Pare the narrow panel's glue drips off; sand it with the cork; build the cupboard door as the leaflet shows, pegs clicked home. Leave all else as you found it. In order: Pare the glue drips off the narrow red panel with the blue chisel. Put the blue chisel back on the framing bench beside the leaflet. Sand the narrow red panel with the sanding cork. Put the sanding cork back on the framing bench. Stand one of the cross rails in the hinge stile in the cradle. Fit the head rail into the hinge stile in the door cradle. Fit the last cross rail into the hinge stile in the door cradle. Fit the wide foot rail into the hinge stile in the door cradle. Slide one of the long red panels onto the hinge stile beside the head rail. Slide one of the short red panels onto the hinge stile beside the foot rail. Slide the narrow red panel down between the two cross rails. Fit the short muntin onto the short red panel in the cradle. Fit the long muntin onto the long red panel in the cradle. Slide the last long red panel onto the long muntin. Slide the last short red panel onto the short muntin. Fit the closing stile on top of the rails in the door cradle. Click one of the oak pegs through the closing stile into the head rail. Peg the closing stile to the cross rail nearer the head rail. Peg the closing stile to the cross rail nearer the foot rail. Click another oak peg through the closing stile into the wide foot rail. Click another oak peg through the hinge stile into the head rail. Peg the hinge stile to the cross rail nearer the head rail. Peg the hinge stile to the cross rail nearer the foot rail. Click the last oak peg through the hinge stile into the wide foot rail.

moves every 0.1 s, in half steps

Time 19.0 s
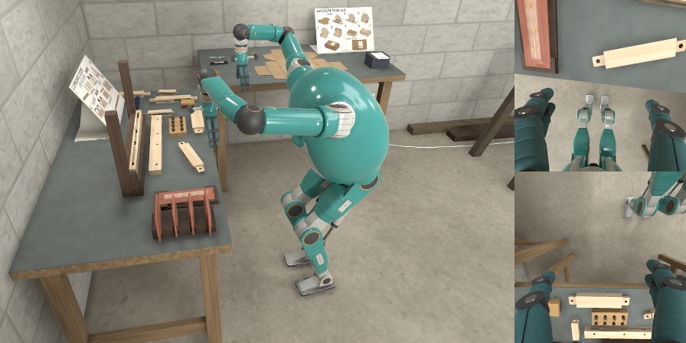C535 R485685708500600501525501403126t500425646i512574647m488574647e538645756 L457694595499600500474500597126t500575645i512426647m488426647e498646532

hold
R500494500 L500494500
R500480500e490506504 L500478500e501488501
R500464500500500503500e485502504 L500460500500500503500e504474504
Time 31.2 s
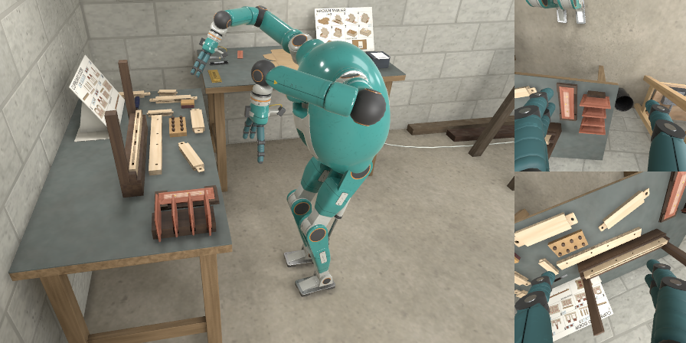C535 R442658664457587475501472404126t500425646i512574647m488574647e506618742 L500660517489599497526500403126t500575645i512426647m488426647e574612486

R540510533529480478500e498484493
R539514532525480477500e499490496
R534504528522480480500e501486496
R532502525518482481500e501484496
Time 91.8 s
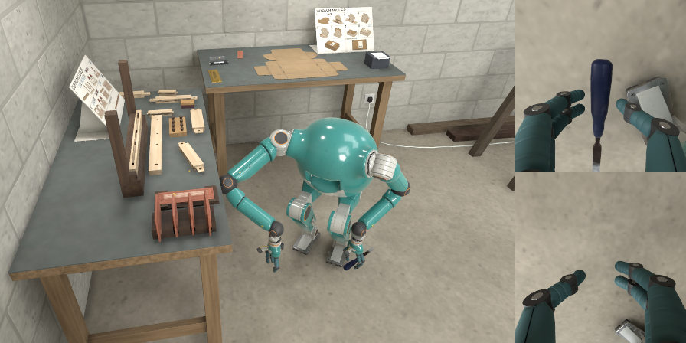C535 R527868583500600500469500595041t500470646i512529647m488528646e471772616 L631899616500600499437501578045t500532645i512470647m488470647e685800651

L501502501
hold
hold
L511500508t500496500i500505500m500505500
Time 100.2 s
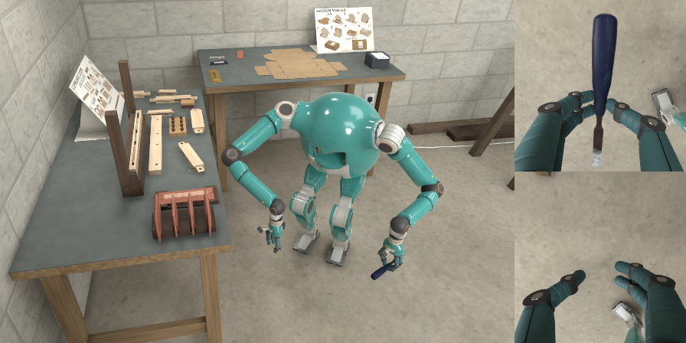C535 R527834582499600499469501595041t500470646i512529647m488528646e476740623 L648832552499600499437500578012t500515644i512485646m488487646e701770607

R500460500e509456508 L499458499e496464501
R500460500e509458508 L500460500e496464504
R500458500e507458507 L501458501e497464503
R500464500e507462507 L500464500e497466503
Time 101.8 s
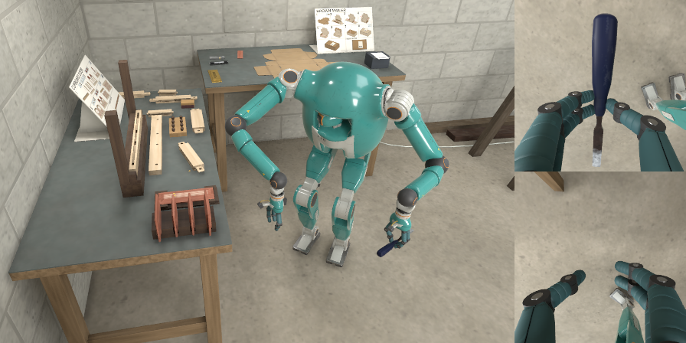C535 R527799582499600499469501595041t500470646i512529647m488528646e481704628 L648797551499600499437500578012t500515644i512485646m488487646e698738609

R500458500e503460506 L500458500e497464503
R500456500e503458506 L500458500e497464503
R500458500e504460504 L500458500e499464501
R500462500e506462506 L499462499e496464501
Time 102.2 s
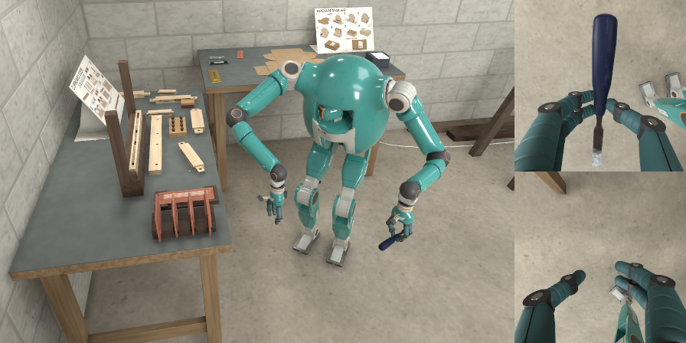C535 R527790582499600499469501595041t500470646i512529647m488528646e482695630 L648787551499600499437500578012t500515644i512485646m488487646e698730609

R499460499e507458504 L499458499e496462501
R499458499e507456504 L500456500e497462503
R500458500e507458507 L500458500e496462504
R500458500e509458508 L500458500e496462504
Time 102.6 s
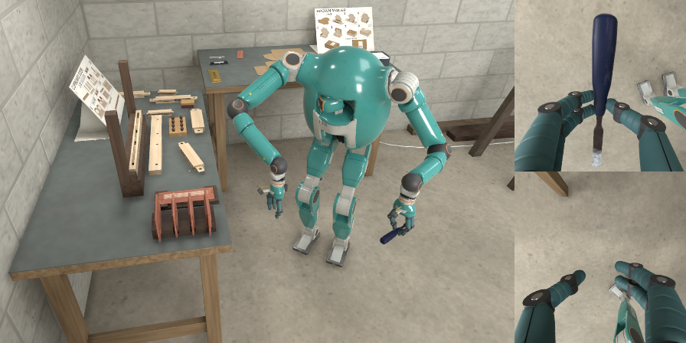C535 R527780581499600499469501595041t500470646i512529647m488528646e483686631 L648778551499600499437500578012t500515644i512485646m488487646e697722610

R500460500e511458508 L500460500e494462506
R501460501e513458510 L500458500e494460506
R500458500e514458511 L500460500e494460506
R499464501e517460511 L501464501e493460507
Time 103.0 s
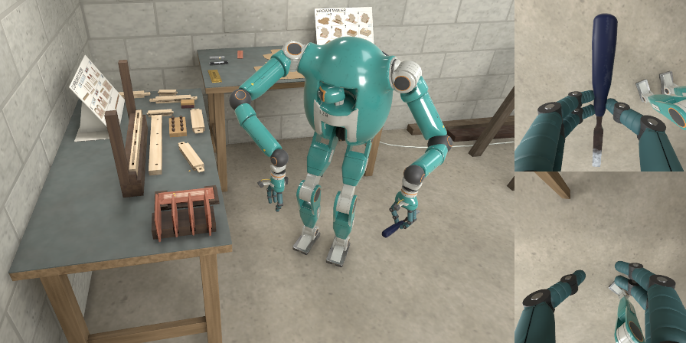C535 R527771581499600499469501595041t500470646i512529647m488528646e486676633 L648769551499600499438500578012t500515644i512485646m488487646e695713611

R500474503e521466512 L501472501500498500500e490462510
R501480504e521472512 L501478501e490468510
R501488504501500499500e516486510 L501486504e493480507
R503496506e509498508 L501492504501500499500e494492506
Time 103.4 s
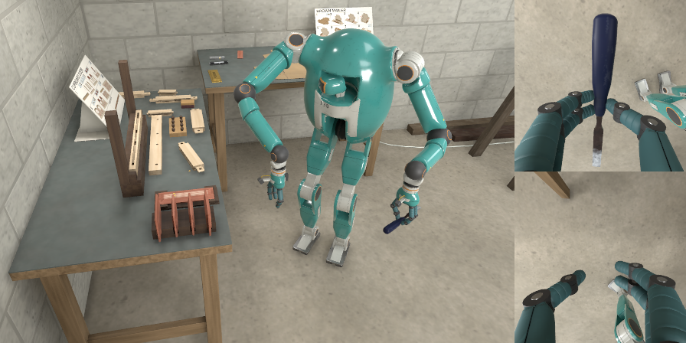C535 R527768582500600500469500595041t500470646i512529647m488528646e490670635 L648766552500600499437500578012t500515644i512485646m488487646e694706613

R503498503e501504504 L500496503
R501498499500500500500 L500496500
hold
hold
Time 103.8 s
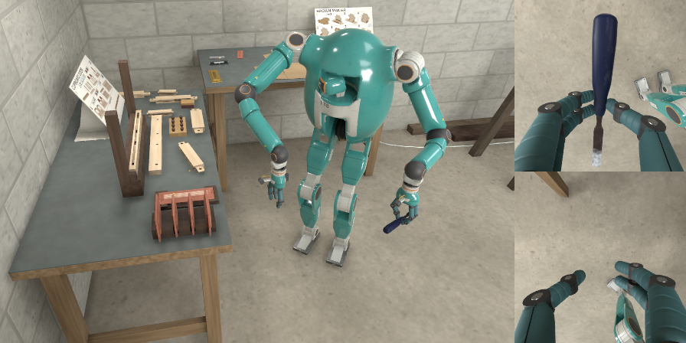C535 R528769583500600500469500595041t500470646i512529647m488528646e491671636 L648766553500600500437500578012t500515644i512485646m488487646e693707614

hold
R499490499497506497500t500499500i500501500m500502500 L490490499501506504500
R499480499497514494500 L479480499503514508500
R500472500497524489500m500501500 L466466501504522515500
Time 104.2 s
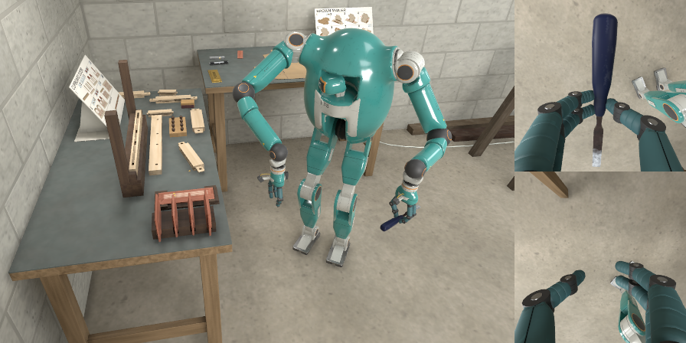C535 R528767583502600499474502597043t500470646i512529647m488530646e489670637 L646764553497600501441498581012t500515644i512485646m488487646e693706612

R500464500494530483500 L455458501507528521500
R501456501493538479500 L442450500508536527500
R503450500494544477500 L435442501508542530500
R503448500497544475500 L434440502505542532500
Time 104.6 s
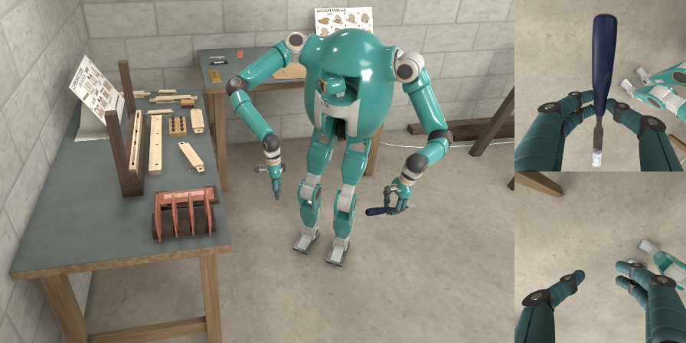C535 R528755582518598491507508599043t500469646i512530647m488530646e482668645 L632751553477597511471482594012t500515644i512485646m488487646e692705607

R501446499497544472500 L432440501503542534500i500523488
R501446499498546470500 L432440501501542534500
R501448499501544470500 L432440501498540537500
R503448500504542470500 L432442501496538538500
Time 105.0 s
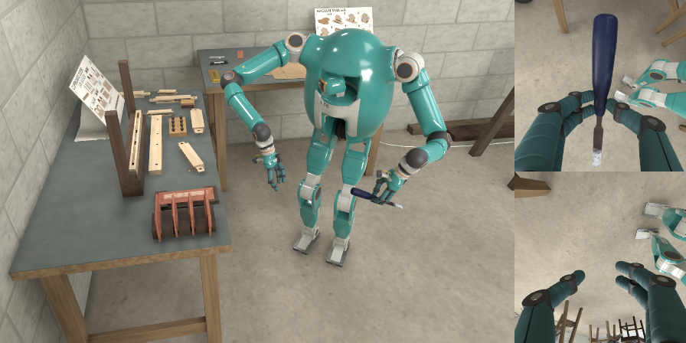C535 R529743582535592482541502591043t500469646i512530647m488530646e475665654 L616738554458588521507480598012t500515644i512486646m488487646e688704600

R503446500505542469500 L432442501495536540500
R501446499507542467500 L432440501492536540500
R501448499509542467500 L431442503491536541500
R503448500511540466500 L431442503489534543500
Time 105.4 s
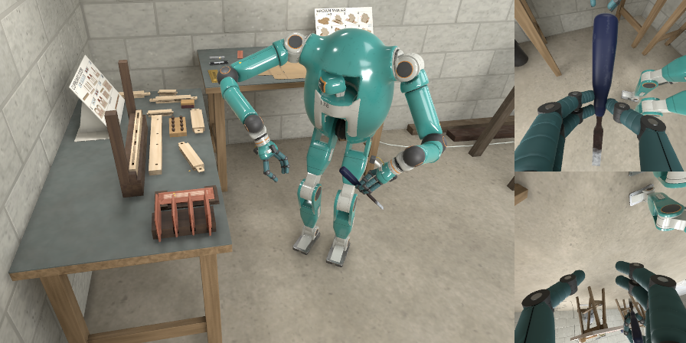C535 R529733582548584475564486575043t500469646i512530647m488530646e471663662 L602727555442576530535490593012t500515644i512486646m488487646e681704595

R503448500512538464500e488488530 L432442501488530541500
R503448500514536463500 L431442500485528544500e450508488
R503448497515534464500 L432442501482526544500e449510490
R503450500516532463500 L432444504482524544500
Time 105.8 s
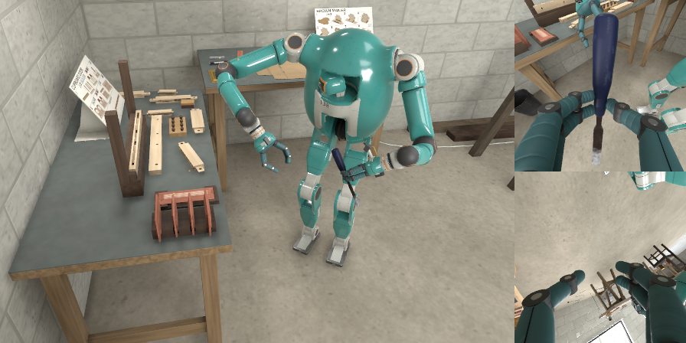C535 R530719581563570468575456550043t500469646i512530647m488530646e469661669 L585712556426555538555519581012t500515644i512486646m488487646e671706592

R503446500518532462500 L431442503481524546500
R503446497521530461500 L431442503481520546500
R503448497522528460500 L429442501480518547500
R504450499523528459500 L429444501477514547500
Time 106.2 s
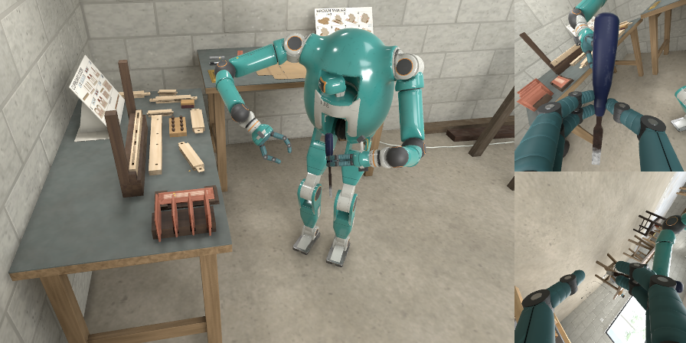C535 R530707581574555462565428524043t500469646i512530647m488530646e468661674 L569698556416533543555550567012t500515644i512486646m488487646e659707590

R504448499523526459500 L431444503477512547500
R503446500523522459500e497498514 L431444503477510547500
R501448499523520459500e497498511 L434444502478508546500
R503448497526520459500 L439450502479504541500
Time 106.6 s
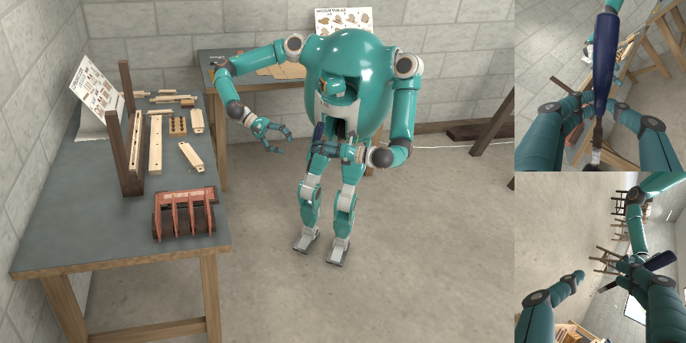C535 R531695580583537458541409499043t500469646i512530647m488530646e467661677 L554686557412510546536577552012t500515644i512486646m488487646e646707589

R504448499528516457500 L451460502482502536500
R506448497528514457500e509528511 L463470501486500526500
R506450497528512457500e513542513 L476480502492500517500
R504450499528510457500e516544510 L489490500
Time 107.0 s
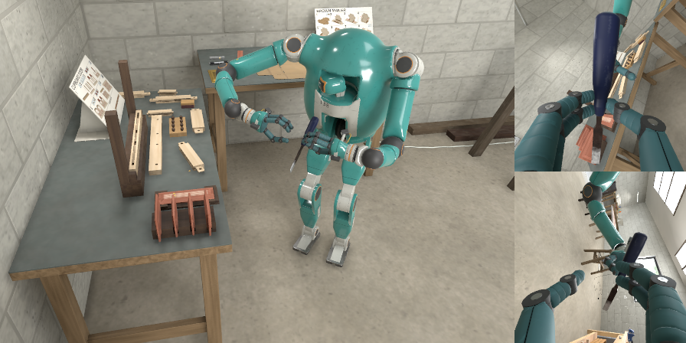C535 R531683580587519455508403475043t500469646i512530647m488530646e469666680 L546680558411499546522587545012t500515645i512486646m488487646e638706590

R504450499529508459500e516542507
R506454497525504463500e514536503
R504464499522502469500e513530501
R501474499517502477500e510522501
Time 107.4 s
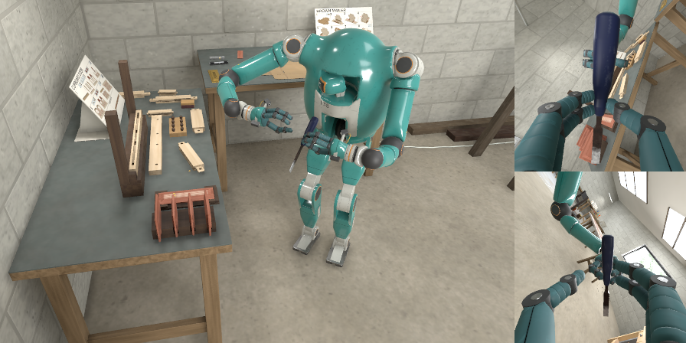C535 R532674580589503455482411458043t500469646i512530647m488530646e471673681 L546680558411499546522587545012t500515645i512486646m488487646e637706590

R503482500510502484500e509516503
R503492500
hold
R500500500500500500500
R500500500
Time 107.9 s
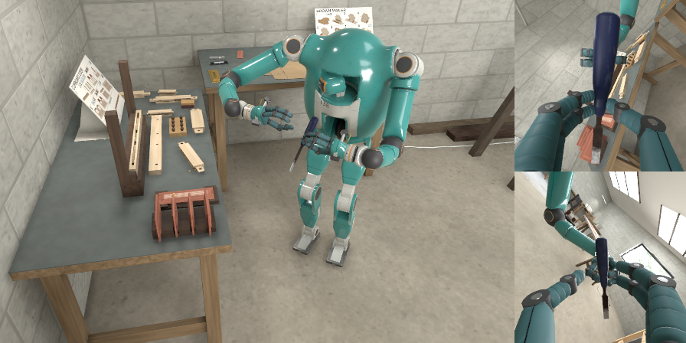C535 R532672580589500454477413456043t500469646i512530647m488530646e473675681 L546680558411499546522587545012t500515645i512486646m488487646e637706590

R501500499t500501500i500499500
R514500491499502501500t500504499i500496499m500497500e507512493
R528498483500504503500t500502500i500498500m500498500e511520486
R538498478499506504500t500503500i500497500m500498500
